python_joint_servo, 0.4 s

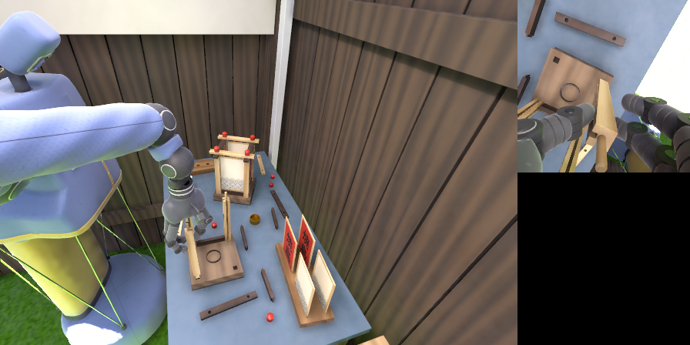R joints 143 49 -132 131 -70 25 -55, 572 -295 1025, 0 0 -100, -77 -64 0, 21, tips 0 -21 176, 15 29 178, -15 15 178. Torso joints 591. Base. Camera 735 -776 1626, 4 80 -60, 100 -1 5
arm.servo_j([2.490, 0.849, -2.297, 2.283, -1.222, 0.434, -0.964])
arm.gripper.move(0.021)
arm.move_thumb(0.000, -0.021, 0.176)
arm.move_index(0.015, 0.029, 0.178)
arm.move_middle(-0.015, 0.015, 0.178)
torso.move(0.591)
base.move(0.000, 0.000, 0.000)

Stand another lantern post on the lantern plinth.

arm.servo_j([2.479, 0.849, -2.297, 2.287, -1.218, 0.421, -0.959])
arm.gripper.move(0.006)
arm.move_thumb(0.000, -0.012, 0.173)
arm.move_middle(-0.015, 0.003, 0.173)
